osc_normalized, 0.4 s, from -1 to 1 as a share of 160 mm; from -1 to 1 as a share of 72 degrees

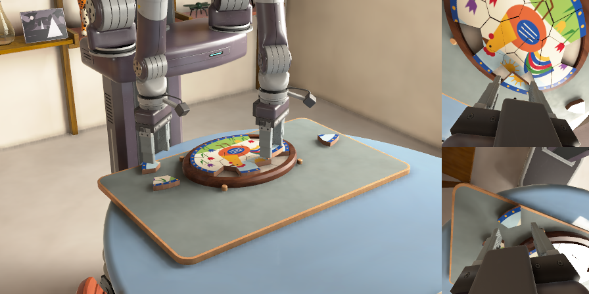R 269 -199 64, 0 2 -100, -52 85 1, 65. L 438 29 78, -1 1 -100, -45 89 1, 60. Base. Camera 1406 -834 688, -73 53 -43, 59 81 0

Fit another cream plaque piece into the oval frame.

[-0.038, -0.093, -0.044, 0.000, 0.003, -0.059, -0.39, 0.062, -0.124, -0.045, 0.003, -0.003, -0.093, -0.10, 0.000, 0.000, 0.000]
